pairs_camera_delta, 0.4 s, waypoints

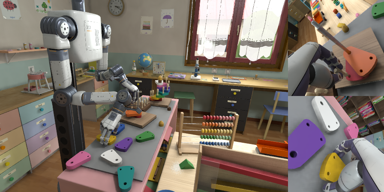R -175 217 907, -23 89 39, -39 29 -88, 73, tips 15 3 125, 24 91 125, 6 91 125, -10 40 66, -22 40 59. L -82 37 1166, 1 95 32, -95 -9 29, 4, tips 15 -37 124, 23 -56 126, 7 -57 125, -10 -43 56, -22 -41 51. Base. Camera 1322, 1 -95 -32

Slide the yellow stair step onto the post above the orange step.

R: position x=-1 y=+1 z=+2 rotation rx=+0.1 ry=+0.0 rz=+0.0 grip=+1 thumb thumb_x=+0 thumb_y=+0 thumb_z=+0 index index_x=+0 index_y=+0 index_z=+1 middle middle_x=+0 middle_y=+0 middle_z=+0 ring ring_x=+0 ring_y=+0 ring_z=+0 little little_x=+0 little_y=+0 little_z=+0 | L: position x=+0 y=+13 z=+6 rotation rx=-0.5 ry=+0.1 rz=-0.2 grip=-4 thumb thumb_x=+0 thumb_y=-11 thumb_z=-4 index index_x=-1 index_y=+5 index_z=-2 middle middle_x=-1 middle_y=+5 middle_z=-2 ring ring_x=+0 ring_y=+0 ring_z=+0 little little_x=+1 little_y=+1 little_z=+1 | base forward=+0 left=+0 turn_left=+0.0
